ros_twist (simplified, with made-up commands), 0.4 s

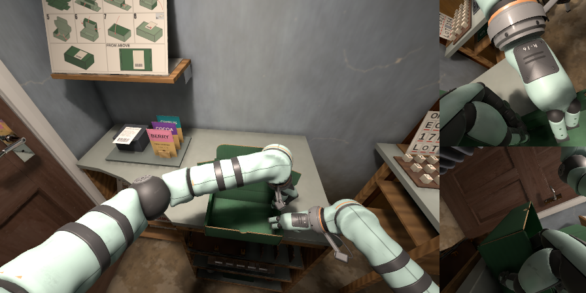R 419 -118 822, 30 23 -93, -6 97 22, 4, tips 13 32 103, 17 49 104, 4 49 105. L 462 -113 867, -6 26 -96, -38 89 26, 0, tips 12 -27 106, 17 -33 101, 4 -32 99. Base. Head 8 34. Camera 148 12 1368, 74 11 -66, 14 -99 -2

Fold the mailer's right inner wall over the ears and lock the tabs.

right_twist: {linear: {x: 0.000, y: 0.000, z: -0.001}, angular: {x: 0.00, y: 0.00, z: 0.00}}
right_gripper: {position: 0.000}
right_thumb: {thumb_x: 0.000, thumb_y: 0.000, thumb_z: 0.000}
right_index: {index_x: 0.000, index_y: 0.000, index_z: 0.000}
right_middle: {middle_x: 0.000, middle_y: 0.000, middle_z: 0.000}
left_twist: {linear: {x: -0.002, y: 0.011, z: 0.038}, angular: {x: -0.04, y: -0.03, z: 0.09}}
left_gripper: {position: 0.000}
left_thumb: {thumb_x: 0.000, thumb_y: 0.003, thumb_z: 0.000}
left_index: {index_x: 0.000, index_y: 0.000, index_z: 0.000}
left_middle: {middle_x: 0.000, middle_y: 0.000, middle_z: 0.000}
cmd_vel: {linear: {x: 0.000, y: 0.000}, angular: {z: 0.000}}
head: {pan: 0.00, tilt: 0.00}
